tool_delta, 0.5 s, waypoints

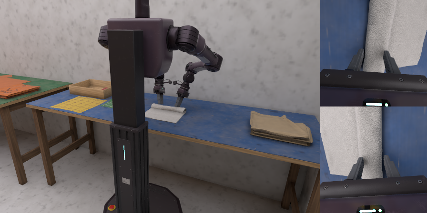R 128 531 1468, -36 90 -23, 38 36 85, 45. L 6 532 1527, 8 90 -43, -37 -37 -85, 45. Base. Camera 576, 0 35 94, 100 0 0

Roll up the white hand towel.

R496507515503500501500 L496493513497500500500 B500500500
